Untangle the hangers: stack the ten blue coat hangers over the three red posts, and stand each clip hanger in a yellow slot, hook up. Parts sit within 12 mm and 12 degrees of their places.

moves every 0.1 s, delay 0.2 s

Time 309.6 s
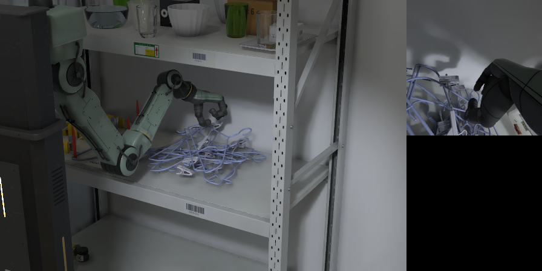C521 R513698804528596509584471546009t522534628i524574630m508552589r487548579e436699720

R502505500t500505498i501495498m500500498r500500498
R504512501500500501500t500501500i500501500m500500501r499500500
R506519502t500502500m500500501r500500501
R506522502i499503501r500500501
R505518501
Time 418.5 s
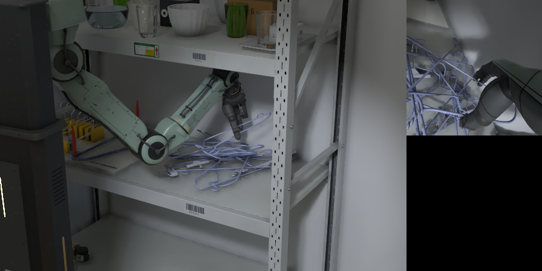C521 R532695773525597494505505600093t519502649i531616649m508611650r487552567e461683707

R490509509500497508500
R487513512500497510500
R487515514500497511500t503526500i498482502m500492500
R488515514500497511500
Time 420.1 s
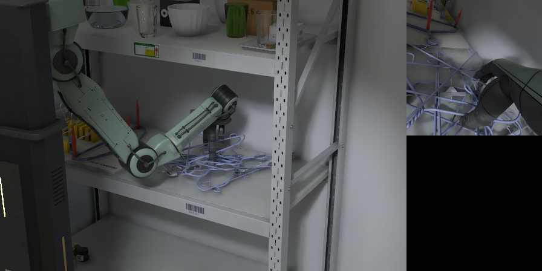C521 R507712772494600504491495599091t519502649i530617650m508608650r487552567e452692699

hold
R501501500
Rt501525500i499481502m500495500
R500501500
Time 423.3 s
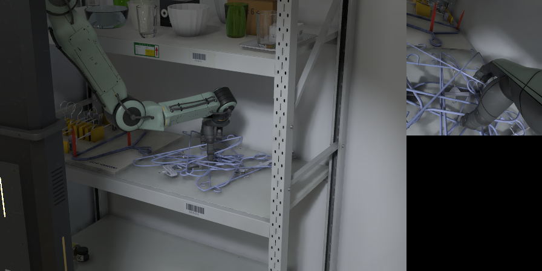C521 R506712772493600504490495599090t518503649i531617650m508608650r487552567e445652695

hold
R496497498500500499500
R491494497500500498500
R486491495500499497500
R483488494500499497500t503524500
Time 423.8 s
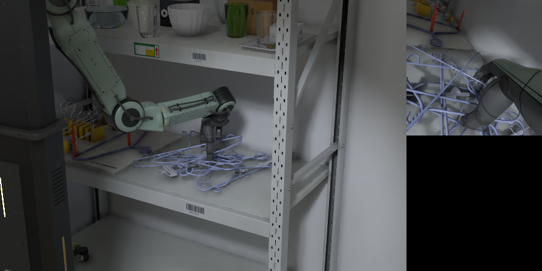C521 R505711771494600504490495599090t518503649i531617650m508608650r487552567e443654694

R481489494500499497500
R481489494500499497500
R481489493500499497500
R480488493500499497500
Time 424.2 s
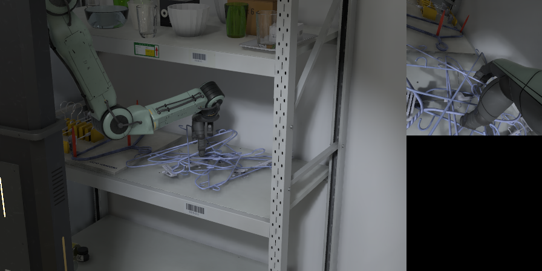C521 R497706768499600504489496599090t519503649i531617650m508608650r487552567e434658690

R479488494500499497500
R481488494499499497500
R488490494497499499500
R496494494495500502500
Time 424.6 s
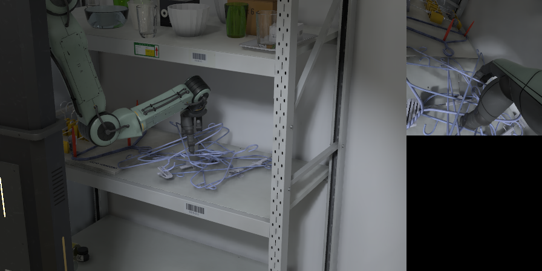C521 R489701765505600504488497599090t519503649i531617650m508608650r487552567e425660685

R508498495492501505500
R518501496489501508500
R524502496488501510500
R525502495487502510500
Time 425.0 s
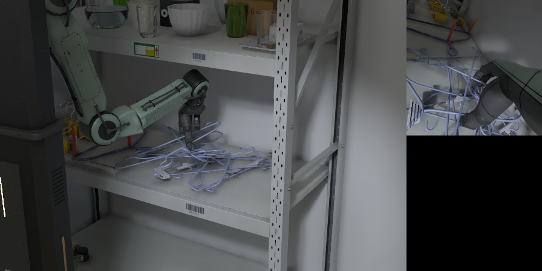C521 R491700762498600492488507599090t519503649i531617650m508608650r487552567e431658690

R525501495486502510500
R523501495487502510500
R517501497490502507500t504524500i498479502m500497500
R510501498494501504500
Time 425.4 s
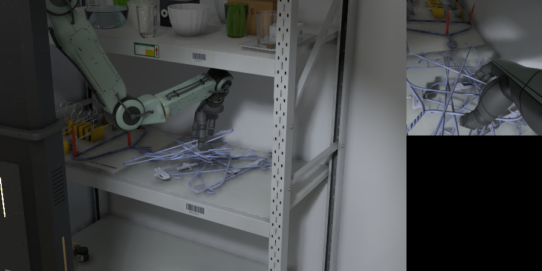C521 R501701759481594473489525596088t518504649i531617650m508606650r487552567e448649699

R504500499497500501500
hold
hold
hold
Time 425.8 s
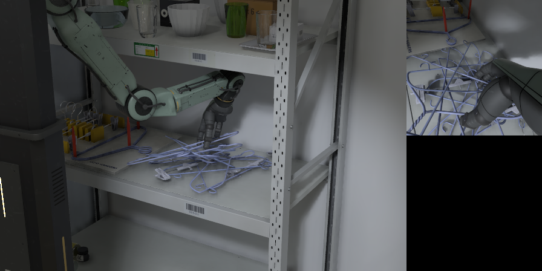C521 R503701758477592468488530595088t519504649i531617650m508605650r487552567e453646702

R501500500
hold
hold
hold
R500500503500500501500
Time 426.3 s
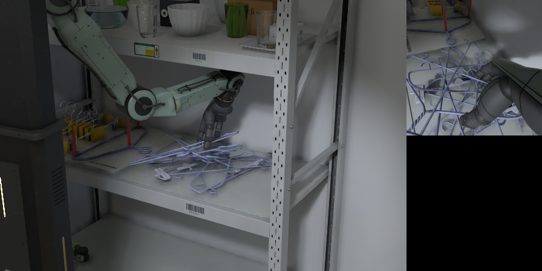C521 R504701758478592468488530595087t519504649i531617650m508605650r487552567e453646702

R501500506500500502500
R501501512502500504500
R502502517504500505500
R502501515503500504500
R501501509502500503500t502522500i498480502m500498500
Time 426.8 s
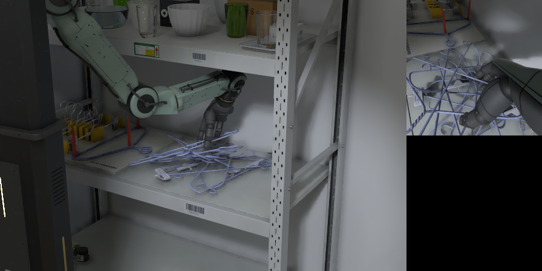C521 R504702762473592470487527595087t520504649i531617650m508604650r487552567e457643705

hold
hold
hold
hold
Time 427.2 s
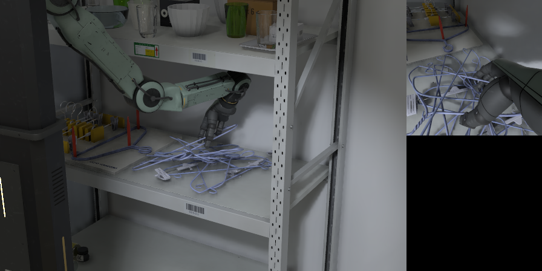C521 R504702766470591473486524596086t520505649i530617649m508603650r487552567e458641706

Rt501510500i500490501
Rt501500500i500500501
Rt500499500i500501500m500501500
hold
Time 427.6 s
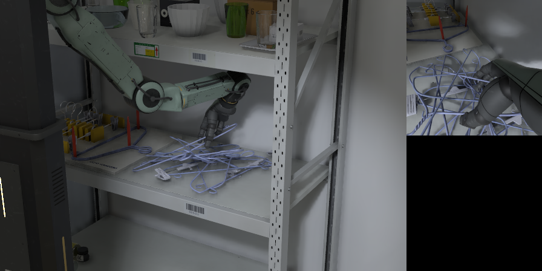C521 R504702766470592473486524596087t519504649i531619649m508603650r487552567e458642706

Rt500499500i499500500m500502500
Rm500502500
Rt500496500i500504500m500506500r500500501
Rt500491500i500505500m500512500r500498505
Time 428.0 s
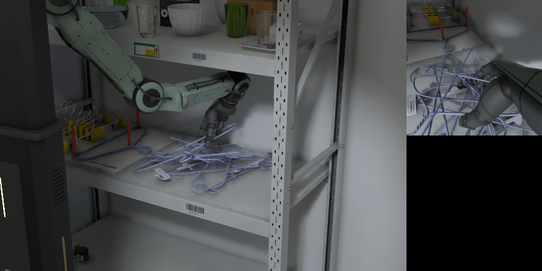C521 R504702766470591473486524596091t519502649i530621649m508604650r487552567e458641706

Rt501488499m500516500r500497508
Ri501501500m500513500r500497508
Rt500496500r500499506
Rr500500504
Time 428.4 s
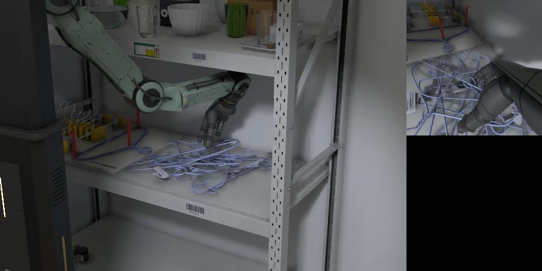C521 R504702766470591473486524596114t520490648i530626649m508621650r487548575e458641706

hold
hold
Ri500499500r500500501
Ri500498501
hold
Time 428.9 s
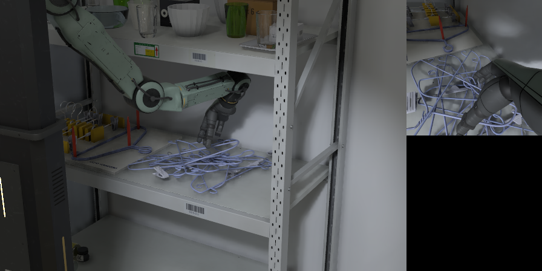C521 R504702766470591473486524596115t519489648i531625649m508623650r487548579e458641706

hold
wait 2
R499498500501500499500
R498495500501499497500
R497490500502498494500
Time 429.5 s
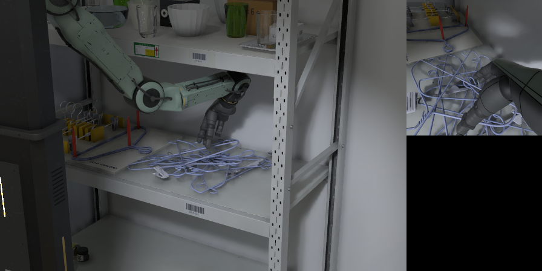C521 R504702766471592473486524596115t519489648i531624650m508623650r487548580e458642706

R496484501503498490500
R495482501503497487500
R494485500504497486500
R494491500504497485500
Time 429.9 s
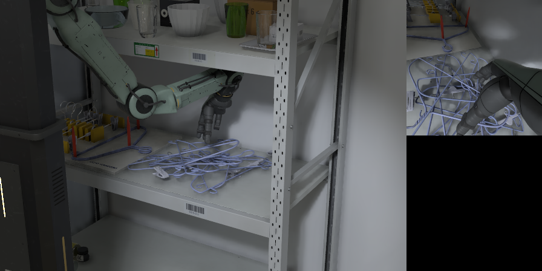C521 R503696766485596476486522597115t519489648i531624650m508623650r487548580e451647703

R494499500504496485500
R494504500504496485500
R494505501504497484500
R494505501505496484500
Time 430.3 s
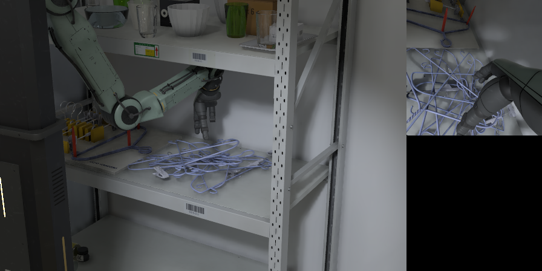C521 R502694766509598483486518597115t519489648i531624650m508623650r487548580e439654697

R494505500505496484500
R495504500504497486500
R496503500502498490500
R498502500501499495500
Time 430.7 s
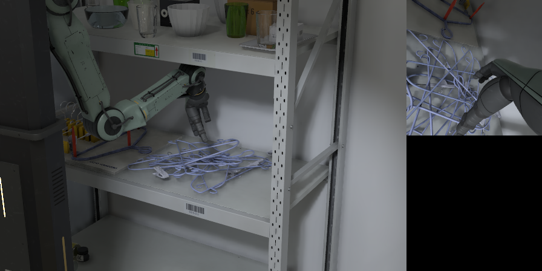C521 R500696767533594490485515598115t519489648i531624650m508623650r487548580e428659690

R499501500501499498500
hold
hold
R501504498501500502500
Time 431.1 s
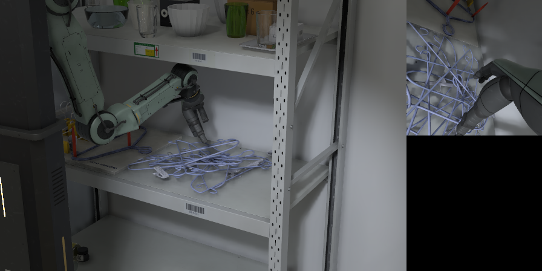C521 R500696767538592492484515598115t519489648i531624650m508623650r487548580e425660689

R502510497502500505500
R504518495504500508500
R505523493505500510500
R505523493504500509500
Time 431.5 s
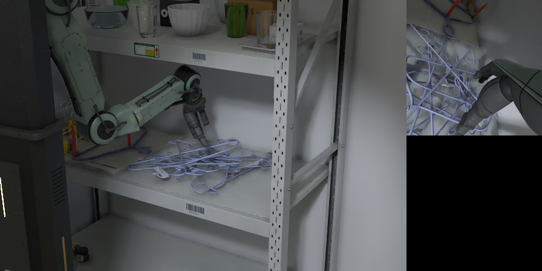C521 R501701766531595495484510598115t519489648i531624650m508623650r487548580e426660688

R505520495503500506500
R503514498
R501508500
R500504500
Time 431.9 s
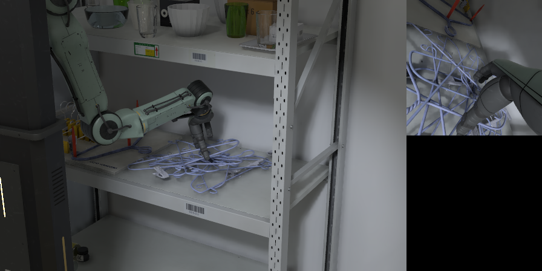C521 R502710764522598500483504598115t519489648i531624650m508623650r487548580e429659687

hold
hold
hold
Rt500503501i500496500m500497500
Rt500505501i500494500m500495500
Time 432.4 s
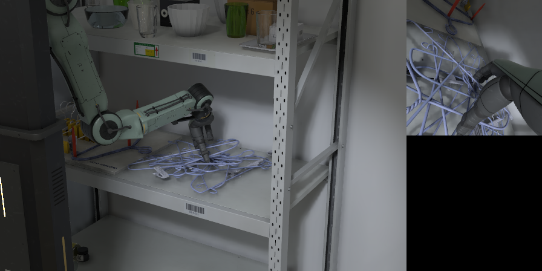C521 R502711764522598500483504598115t519489648i531624650m508623650r487548580e429659687

Ri500495500m500495500
Rt500502500i500495500m500495500
Ri500495500m500495500
Rt500496500i500501500m500495500
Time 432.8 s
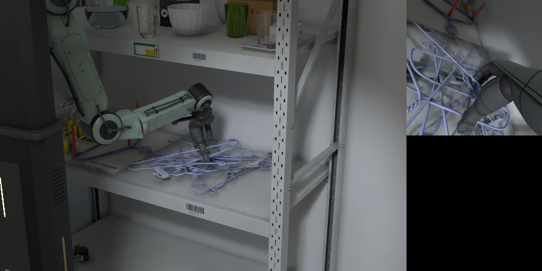C521 R502711764522597500483504598105t520493649i531617650m508617650r487548580e429659687

Ri500502500m500495500
Rm500495500
Rm500495500
Rm500495500
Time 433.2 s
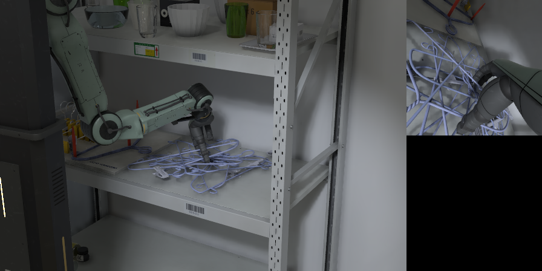C521 R502711764522597500483504598105t520490648i531617650m508611650r487548580e429659687

Rm500495500
Rm500495500
Rm500495500
Rt500507502i500497501m500498500
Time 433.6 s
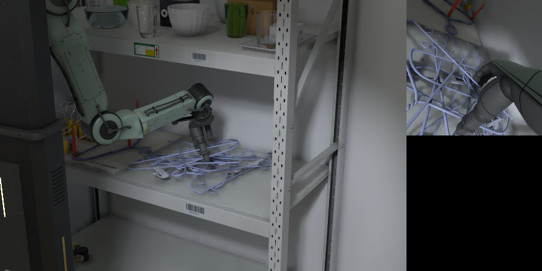C521 R502711764522598500483504598103t520489648i531617650m508605650r487548580e429659687

Rt500517503i499493501m500495499r500500497
Rt500527504i499489502m500491499r500500496
Rt501526503i499489501m500487498
Rm500485498r500500497
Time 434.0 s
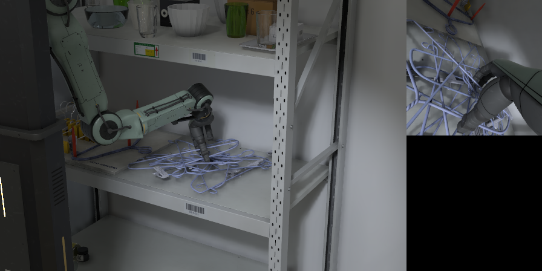C521 R502711764522597500483504598095t519495649i530612651m508606650r487548577e429659687

Rr500500497
Rr500500497
Rr500501497
Rr500501497
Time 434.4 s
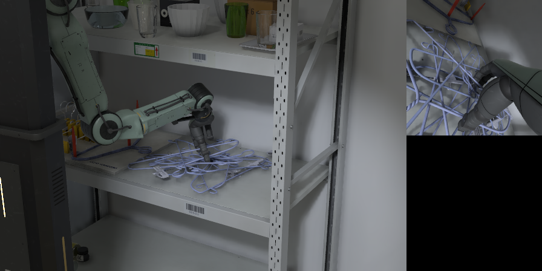C521 R502711764522597500483504598093t519495649i530611651m508605650r487549573e429659687

hold
Rr500501497
hold
hold
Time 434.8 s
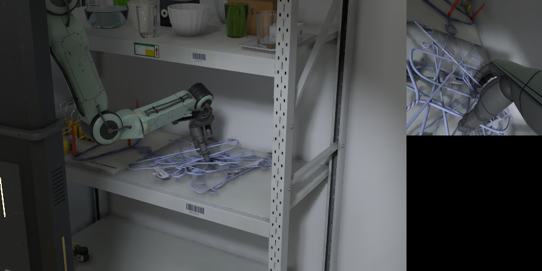C521 R502711764522598500483504598093t519495649i530611651m508604650r487550570e429659687

R500499499495501502500r500502499
R501498497490503505500
R501497494487505507500
R500496491486507508500t502522501i500487501
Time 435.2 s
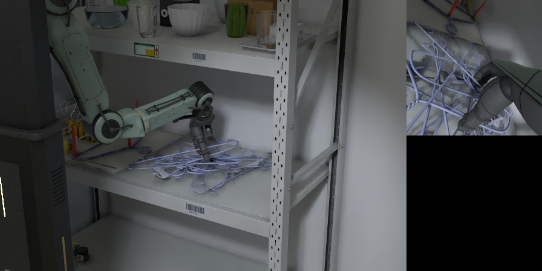C521 R502711763518598492485511598088t519498650i530612651m508599649r487552568e431658690

R499494490490509509500
R499494491495510509500i500485501
R507496499498510508500
R515498509498509508500t501520501m499497500
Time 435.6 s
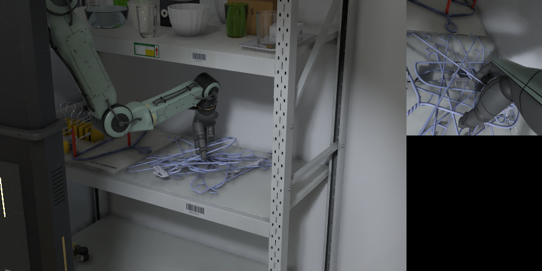C521 R501709758503597476495524597084t520500650i531612650m508595648r487552568e437656693

R517499513499507507500
R513500511500505505500
R507500505500503502500
hold
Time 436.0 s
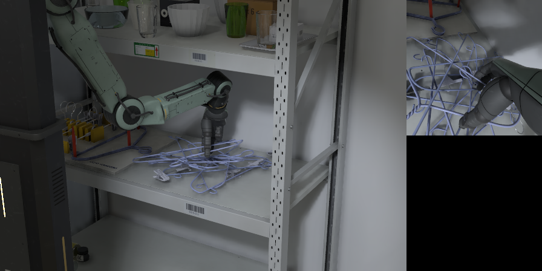C521 R507709762489596475503525597083t518500650i531612650m507594649r487552568e446651699

hold
Rt504519501i498486501
Rt503514501i498489501m500499500
Rt501505500i499496500
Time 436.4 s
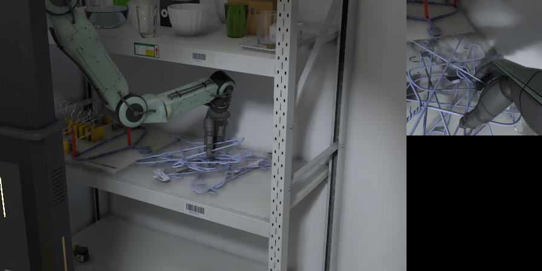C521 R507708763489596475504525597083t518501650i532611650m507594649r487552568e446651699

Rt499500500i500501500m500501500
hold
Rt500500501i500501501m500501500
Rt500500501m500502500
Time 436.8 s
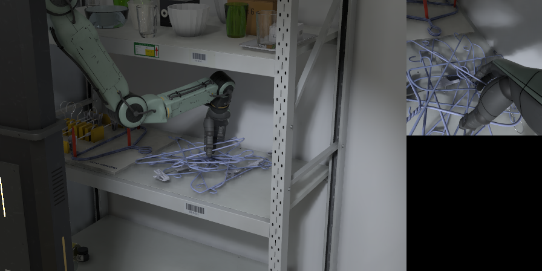C521 R507708763490596475504525597086t517499649i531613650m507595649r487552568e446651699

Rt500497500i500503500m500504500r500500501
Rt501492499i500507500m500509501r500498504
Rt502491498i500507499m500513501r500499506
Ri499502499m501514500r500499506
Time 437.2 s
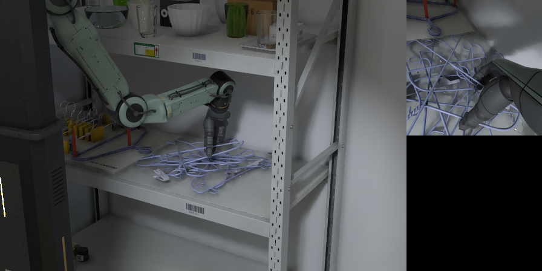C521 R507708763489596475504525597094t518495650i532618651m507600649r487551569e446651699

Rm501512500r500499506
Rt501500500m501510500r500498505
Rt500501500r500498504
Rt500502501
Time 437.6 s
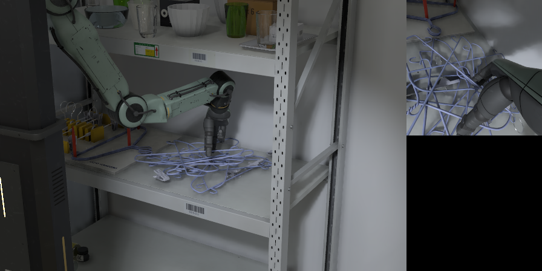C521 R507708763489596475504525597108t519489648i530615652m508617650r487549577e446651699

Rt500502501m500501500
hold
hold
Rt500501500
R500499500
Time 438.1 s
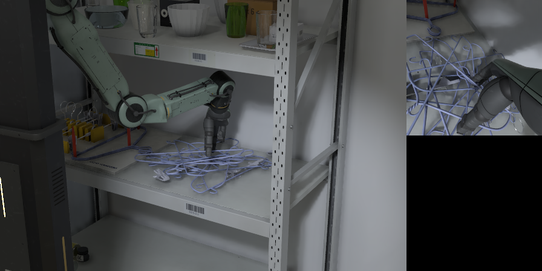C521 R507708763489596475504525597106t519492649i530615652m508619650r487548579e446651699

R500497501
R500493502
R499486504
R497480506501501499500
R485485506502502496500
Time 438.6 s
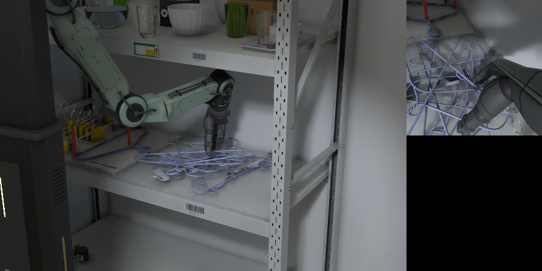C521 R507705764490596475504525597105t520492649i530615652m508619650r487548579e446650700

R472495505503503494500
R464502505504503492500
R463504504504503492500
R463506504504504492500
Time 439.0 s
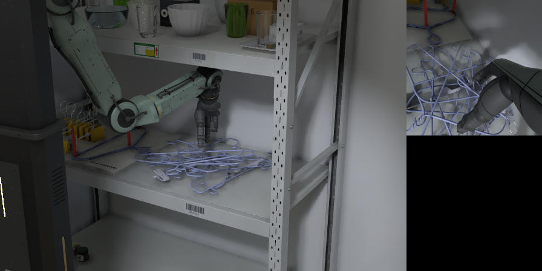C521 R497701766498598480510520597106t519492649i530615652m508620650r487548579e435656695

R463507504505504492500
R463506504505503492500
R463506504504503492500
R461507504504504491500
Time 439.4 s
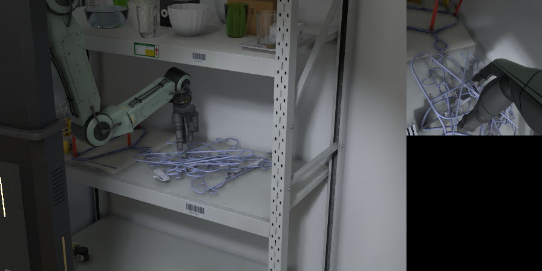C521 R481704768509599487518511598106t519492649i530615652m508620650r487548579e418662685

R462507504504504491500
R470509503504503493500
R480512501503501496500
R490511500502500498500
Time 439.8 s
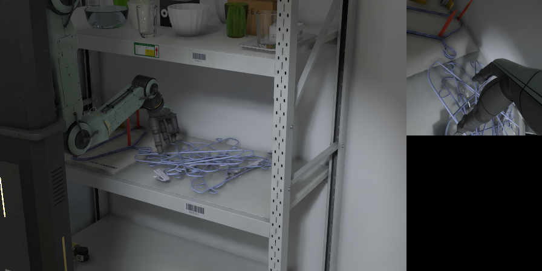C521 R466707771522597492525503597106t519492649i530615652m508620650r487548579e406663673

R498508500
hold
hold
hold
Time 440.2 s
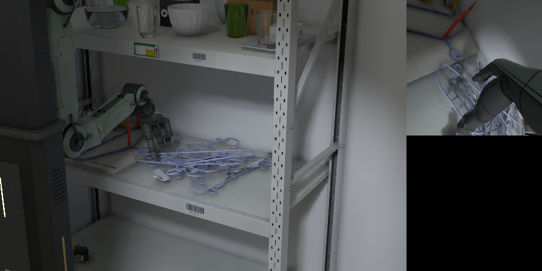C521 R464710771523597493525501597106t519492649i530615652m508620650r487548579e404663670

R500503501501503502500
R501508503503505504500
R502513504504506506500
R503516503504507506500
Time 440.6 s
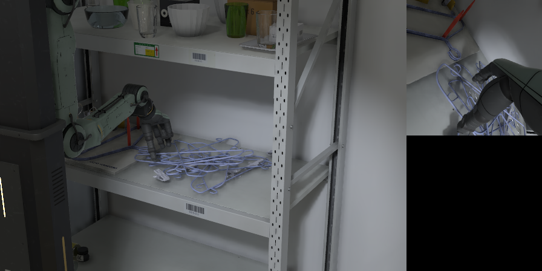C521 R464712771520598494528500596106t519492649i530615652m508620650r487548579e405663671

R502515502503504504500
R501510501
R500504500
hold
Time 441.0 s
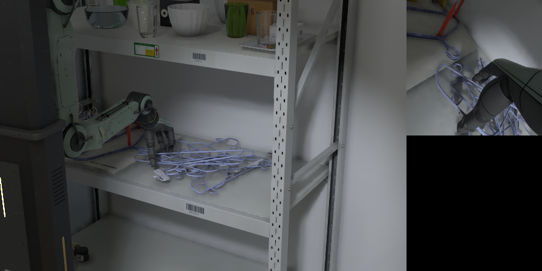C521 R465718773514599497534498594106t519492649i530615652m508620650r487548579e405663671

hold
Rt500503500m500496500
Rt500505500i501504498m500495500
Ri501504498m500495500
Rt500504500i500504498m500495500
